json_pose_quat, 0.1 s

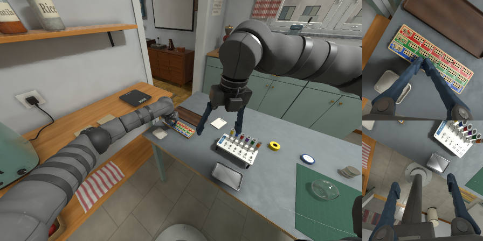R 388 -150 321, 0 0 -100, 0 -100 0, 124. L 714 21 40, 39 -13 -91, -31 -95 0, 2. Camera 103 -4 633, 74 -4 -68, -5 -100 0
{"right": {"position": [0.388, -0.150, 0.321], "rotation": [0.001, -1.000, 0.001, 0.000], "gripper": 0.124}, "left": {"position": [0.714, 0.021, 0.040], "rotation": [0.034, 0.966, -0.153, 0.206], "gripper": 0.002}}

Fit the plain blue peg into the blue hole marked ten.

{"left": {"position": [0.714, 0.021, 0.038], "gripper": 0.000}}
